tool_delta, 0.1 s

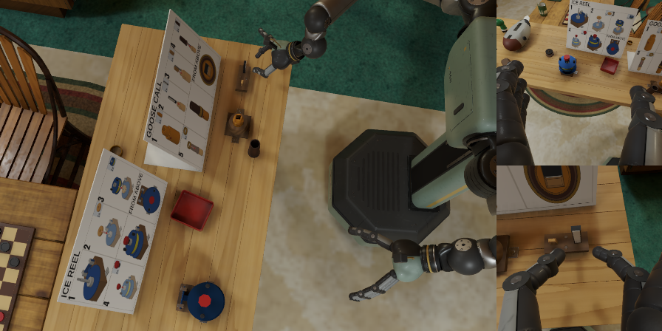R 85 1554 798, -67 73 13, 17 -2 99, 33, tips 0 -27 145, 23 103 129, 0 24 147, -23 103 129. L 288 1193 111, -87 50 -2, 0 4 100, 126, tips 0 76 145, 23 -74 147, 0 -74 147, -23 -74 147. Base. Camera 1650, 3 96 27, 100 -3 0

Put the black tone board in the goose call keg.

R500503504498499501499t500500500i500500500m500500500r500500500 L500500500500500500500 B500500500
